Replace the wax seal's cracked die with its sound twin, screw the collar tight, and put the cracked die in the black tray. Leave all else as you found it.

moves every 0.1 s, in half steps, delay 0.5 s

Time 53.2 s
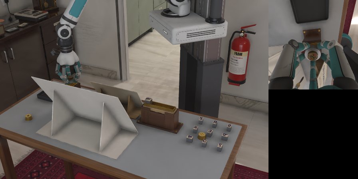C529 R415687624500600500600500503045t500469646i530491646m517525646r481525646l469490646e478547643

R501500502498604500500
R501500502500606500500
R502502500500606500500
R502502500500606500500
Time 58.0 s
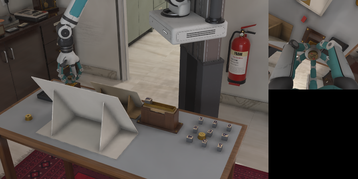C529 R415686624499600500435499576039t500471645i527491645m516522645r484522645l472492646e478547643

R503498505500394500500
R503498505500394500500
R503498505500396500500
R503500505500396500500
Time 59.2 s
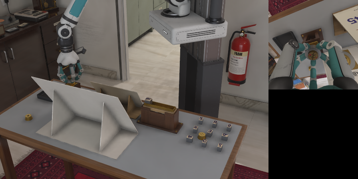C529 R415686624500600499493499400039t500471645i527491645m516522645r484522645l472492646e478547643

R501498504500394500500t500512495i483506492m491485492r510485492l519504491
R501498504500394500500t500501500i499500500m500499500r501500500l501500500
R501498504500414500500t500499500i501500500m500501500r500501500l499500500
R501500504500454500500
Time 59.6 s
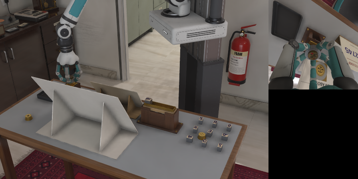C529 R415686624501600499565499424039t500471645i527491645m516522645r484522645l472492646e478547643

Rt500500499i500500499m501500499r501500499
Rt500500499i501500499r500500499l500500499
Rt500498500i503499500m502502500r499502500l499500500
R501500502500514500500m502502500l499500499
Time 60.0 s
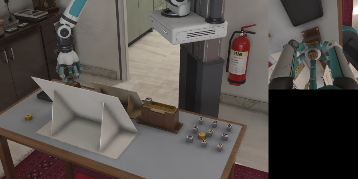C529 R415686624501600500600499492042t500470646i528491646m516523646r482523646l470491646e478547643

R501500502500552502500t500498500l499500499
R500500500500588502500t500500499
R500500500500604500500t500501500
R500500502500606500500
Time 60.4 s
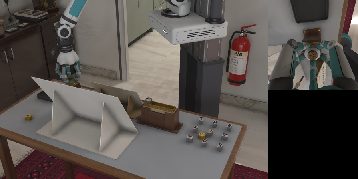C529 R415686624501600500600499503045t500468645i529491645m517524645r482524645l469491646e478547643

R501502502500606500500t500500501m501501500r499501500l500499501
R501502502500606500500t500499500i501499500l499499501
R501502502500606500500t500498500m501502501r499501500
R501500502500606500500i502499501m501502501r499502501
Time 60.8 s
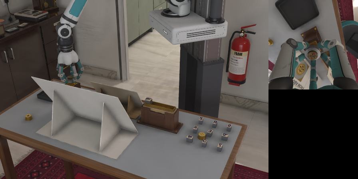C529 R415686624500600500591500460049t500467645i531490645m518526645r481526646l468491645e478547644

R501500502500606500500t500498501
R501500502500604500500m501501501
R502500500500604500500l499499500
R500500500500606500500i501500500
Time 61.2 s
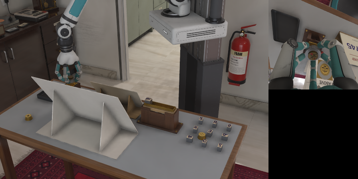C529 R415686624500600500536500407050t500467646i532490645m519527645r480527646l467490646e478547643

R500502502500606500500m501500500
R501502502500606502500
R501502502500606502500
R501500502498606500500
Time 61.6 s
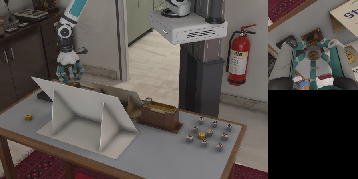C529 R415686624500600500460500409054t500465647i533489646m520529646r479528647l467490646e478547644

R501500502498606500500
R501500502500606500500
R502500500500604500500
R502502500500604500500
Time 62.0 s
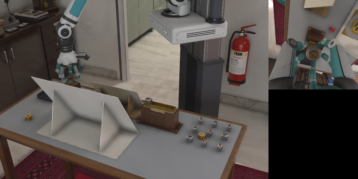C529 R415686624499600500407500464055t500464647i534489646m521529647r479528647l466489646e478547643

R501502502500606500500
R501500502500606500500
R501500502500606502500
R500500502500606502500
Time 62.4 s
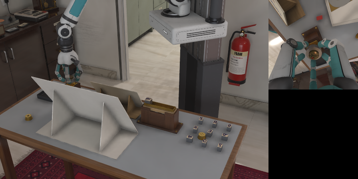C529 R415686624500600500409500541055t500464647i534489646m521529647r479528647l466489646e478546643

R501502502500606500500t500502500i499500500m499499500r501499500l501500500
R501502502500606500500t500505500i496501500m497496500r503496500l504501500
R501502502500600500500t500505500l507502500
R501500502500566500500t500505500i496502500m497496500r503496500l504501500
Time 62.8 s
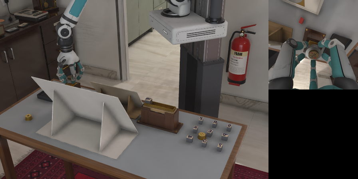C529 R415686624500600500464500593055t500464647i534489646m521529647r479528647l466489646e478547643

R501500502t500499500i496502500m497496500r503496500l504501500
R501500502500504500500i496502500l499500500
Rt500506498i495501498m497496498r503496498l505502498
R501502502500494500500t500517494i482506491m489485491r511485491l518506492
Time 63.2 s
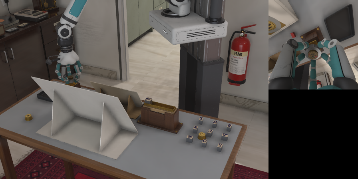C529 R415686624500600501541499591049t500467647i532489646m520527647r481526647l468489646e478547643

R501502502500460500500t500525488i471510482m482476482r518475482l530510483
R501500502500420500500t500525487i469510481m482475481r519474480l531510481
R501500502500400500500t500523488i471508483m483476482r518475482l529510483
R501498502500394500500t500522489i472507484m483477484r517476483l527509484
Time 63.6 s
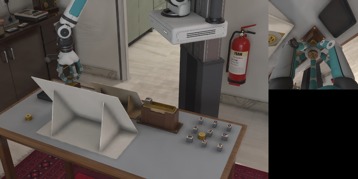C529 R415686624500600501558499581044t500467647i529490647m517523647r483523647l470490647e478547643

R501498502500394500500
R501498502500394500500i472507485l526509485
R503498503500394500500m484477484r516476484
R503500503500394500500
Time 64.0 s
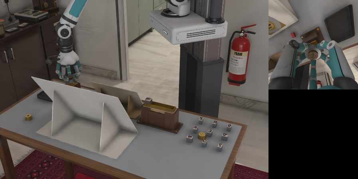C529 R415686624500600501523499597039t500471646i528492645m516522645r485522646l473491645e478547643

R503500503500394500500
R503500503500394498500
R503500503500394498500
R503500505500394500500
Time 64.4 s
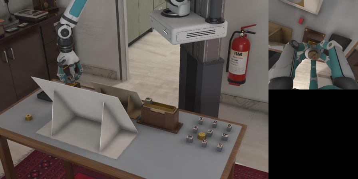C529 R415686624500600501447499585039t500471646i528492646m516522646r485522646l473491645e478547643

R503500505500394500500
R503500503500394500500t500521489i473507485m484478485r516477484
R503500503500394498500
R505500505500394498500
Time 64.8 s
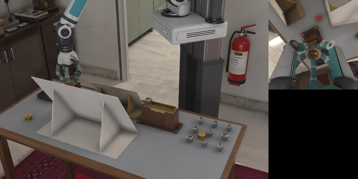C529 R415686624499600500403499523039t500471646i528492646m516522646r485522646l473491645e478546643

R503500505500394500500
R503498505500394500500t500522489m483477484r516475483l526510485
R503498505500394500500
R503500505500396500500
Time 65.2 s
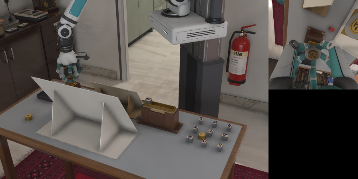C529 R415686624499600499415499447040t500471646i528492646m516522646r485523646l473491645e478546643

R503500505502396500500
R503500505502394500500r516476484
R503500505500394500500
R501498504500394500500
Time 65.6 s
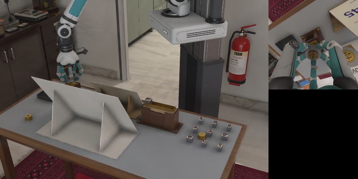C529 R415686624500600499478499402039t500471646i528492646m516522646r485523646l473492645e478546644

R501498504500394500500t500519490i476506487m485479486r514478486l524509486
R501500504500394500500t500509496i488503495m493490495r507490495l512504495
R501498504500394500500t500499500i499500500m500500501r501500500l500500501
R501498504502422500500i501500500m501500500r500501500l499500500
